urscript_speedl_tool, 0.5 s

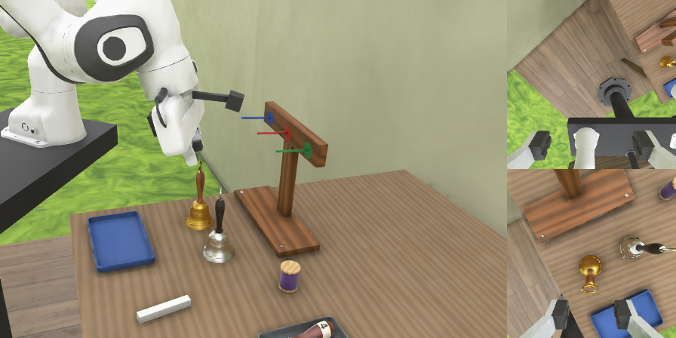R -78 342 750, 34 94 -2, -5 0 -100, 44. L 21 94 1074, 0 100 0, -24 0 -97, 80. Camera 486, 3 44 90, 100 -7 0

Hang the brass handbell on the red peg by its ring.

speedl(in_tool([0.000, -0.002, 0.046, 0.00, 0.00, 0.00]), a=5) # right
rq_move(115) # right
speedl(in_tool([0.000, 0.000, 0.000, 0.00, 0.00, 0.00]), a=5) # left
rq_move(0) # left
